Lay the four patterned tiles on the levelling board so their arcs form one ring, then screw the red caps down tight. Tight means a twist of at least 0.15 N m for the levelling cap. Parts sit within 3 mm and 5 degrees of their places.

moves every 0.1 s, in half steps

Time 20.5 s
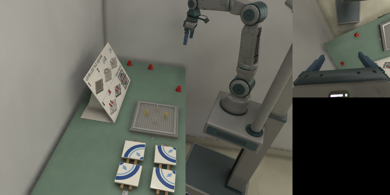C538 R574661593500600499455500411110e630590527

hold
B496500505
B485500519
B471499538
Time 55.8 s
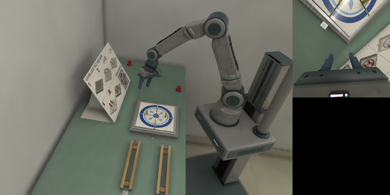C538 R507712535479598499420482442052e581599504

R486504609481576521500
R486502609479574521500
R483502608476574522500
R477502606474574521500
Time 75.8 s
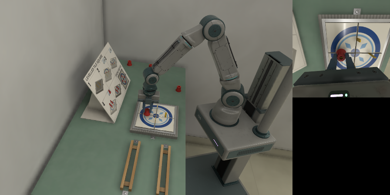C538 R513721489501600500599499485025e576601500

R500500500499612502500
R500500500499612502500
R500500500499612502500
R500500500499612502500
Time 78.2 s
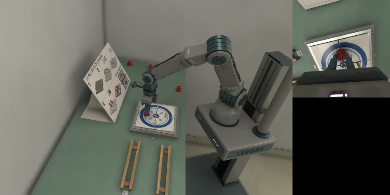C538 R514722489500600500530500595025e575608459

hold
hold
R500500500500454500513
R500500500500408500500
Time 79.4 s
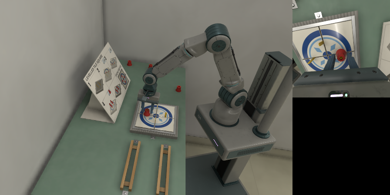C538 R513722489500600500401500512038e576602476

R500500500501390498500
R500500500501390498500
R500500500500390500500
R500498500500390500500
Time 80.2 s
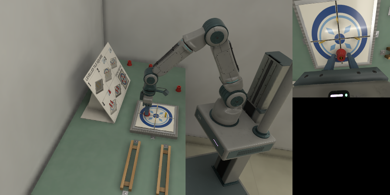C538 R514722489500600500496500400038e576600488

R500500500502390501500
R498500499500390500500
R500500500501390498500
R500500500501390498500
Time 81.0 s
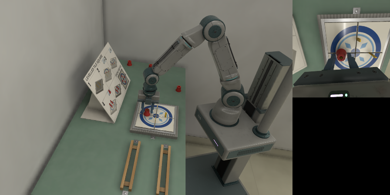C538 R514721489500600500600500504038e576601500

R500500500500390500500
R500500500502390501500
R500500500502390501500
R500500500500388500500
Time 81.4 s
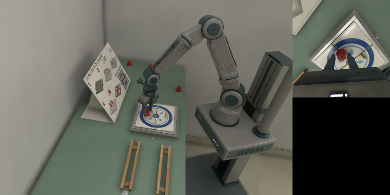C538 R514721489500600501565500576038e575602506

R500500500500388500500
R500500500500396500500
R500500500500428500500
R500502500500470500482
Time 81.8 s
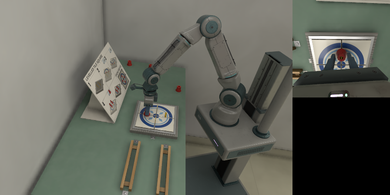C538 R513721489500600500500500600038e575604512

R500500500500530500500
R501500498500584500500
R501500498500608500500
R501500498498612499492
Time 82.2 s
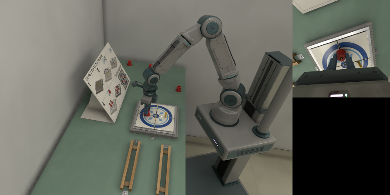C538 R513722489500600500545500589026e575603508

R501500498498614499500
R501500498500612500500
R501500498499612502500
R500500500497612501500
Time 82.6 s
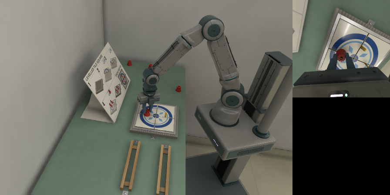C538 R513722489500600501596499527026e575601501

R500500500497612501500
R500500500499612502500
R500500500499612502500
R501500498499612502500
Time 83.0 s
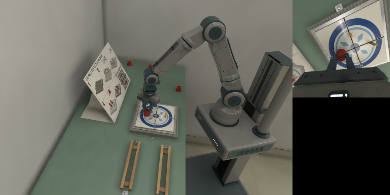C538 R514722489500600500585500447026e575601495

R500500500499612502500
R500500500499612502500
R500500500500612500500
R500500500500612500500
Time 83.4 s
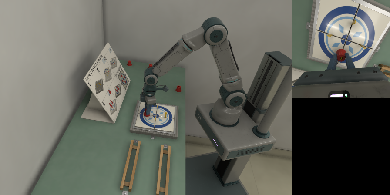C538 R514722489500600500517500401026e576601489

R500500500500612500500
R500498500499612502500
R500498500499612502500
R500498500499612502500
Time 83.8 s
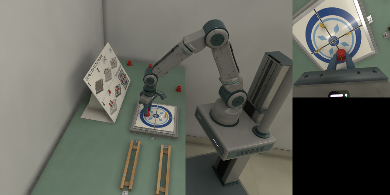C538 R514722489500600500439500421026e576601483

R500498500499612502500
R500498500499612502500
R500498500499612502500
R500498500499612502500
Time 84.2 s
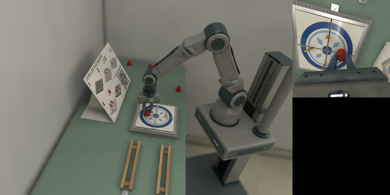C538 R514722489501600500400501493026e575602476

R500498500499612502500
R500498500499614502500
R500498500499614502500
R500498500499612502500
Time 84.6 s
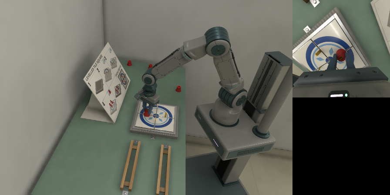C538 R513722489501600500428501570026e575604469

R500498500499610502500
R502500501500614500500
R502500501500614500500
R500500500500608500500e497522449
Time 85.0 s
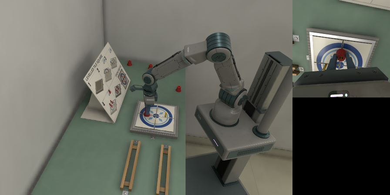C538 R513722489500600500502500600027e575607461

R500500500500568500500
R500500500500526500500
hold
hold
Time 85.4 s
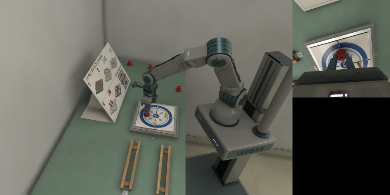C538 R513722489500600500531500595026e575609456

R500500500500502500526
hold
hold
hold
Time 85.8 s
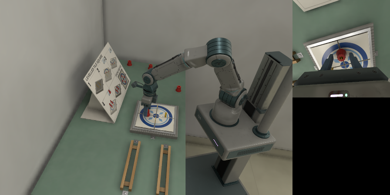C538 R513722489500600500532500595052e575609456

R502496501
R501470503501498498500e514498483
R499446508501490498500e522500471
R492444531504462499500e513496492
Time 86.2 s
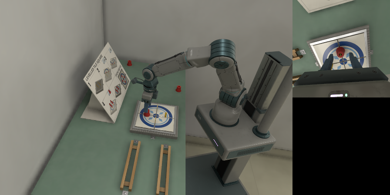C538 R513715491500600501526499597052e577608454

R485460560509432499500e498488527
R483480581511416497500
R482494584511410497500
R483500581513410494500e479492560
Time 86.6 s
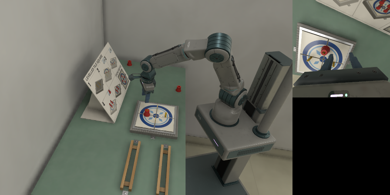C538 R510711507499600508464492593052e575606462

R480500582513410492500e477496558
R480500582511410491500e477500552
R481500580512410489500
R483500581513410485500
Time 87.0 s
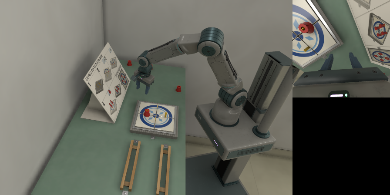C538 R505711525499599517414490549052e570606474

R483500581514410483500
R483502581512410483500
R483502581512410481500
R482500582513412479500
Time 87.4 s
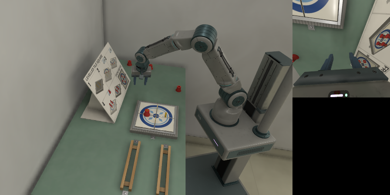C538 R501711542498597524401502484052e565608484

R481498580514412477500
R483500581514412477500
R483500581514414475500
R483500581514414471500
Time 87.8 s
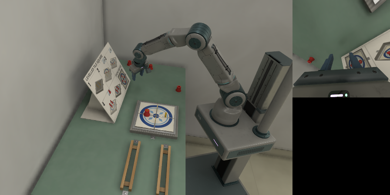C538 R497711559497595532433522430052e562610496

R481500580514414469500
R483500581514414469500
R483500581515416467500
R483500581515418465500
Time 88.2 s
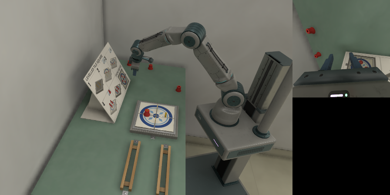C538 R494711577497592540494540408052e559615507

R483500581513418464500
R483500581514418462500
R483498581515418461500
R481500580515418459500
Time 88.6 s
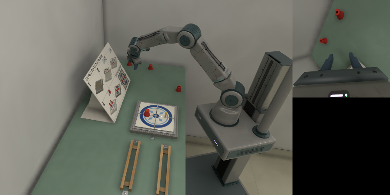C538 R489711594496588547558540429052e557620519

R483500581516420457500
R483504585516422455500
R481508586516422455500
R482518591515426454500
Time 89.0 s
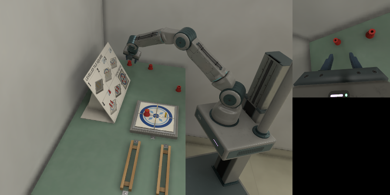C538 R485713613495584554596519479052e555629531

R484526591514434456500
R488534572510454470500
R492532546507476485500
R496518520504490495500
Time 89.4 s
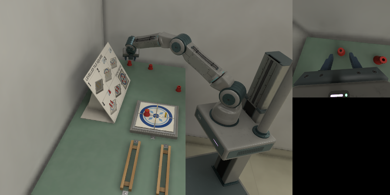C538 R483719626495581558600500508052e553642542

hold
R500498500
hold
hold
hold
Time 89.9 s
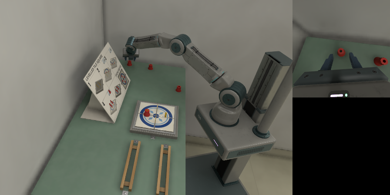C538 R483719626495581558600500509052e553643542

R498518514
R496536526
R497544530
R497534524
